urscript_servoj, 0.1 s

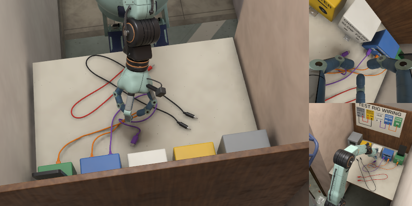R joints 4 15 107 -33 18 107, 573 -84 147, 53 -21 -82, 6 -96 29, 29, tips 0 -22 133, 20 11 133, -19 11 133. Torso joints 242. Base. Camera 1126 -98 1328, -44 6 -90, 16 99 -1
servoj([0.0682, 0.2593, 1.8656, -0.5752, 0.3151, 1.8679])
rq_move(203)
set_thumb([0.000, -0.022, 0.133])
set_index([0.020, 0.011, 0.133])
set_middle([-0.019, 0.011, 0.133])
set_torso([0.242])
set_base([0.000, 0.000, 0.0000])

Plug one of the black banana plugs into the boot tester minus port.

servoj([0.0683, 0.2544, 1.8578, -0.5759, 0.3139, 1.8683])
rq_move(204)
set_thumb([0.000, -0.023, 0.133])
set_middle([-0.020, 0.012, 0.133])
set_torso([0.218])
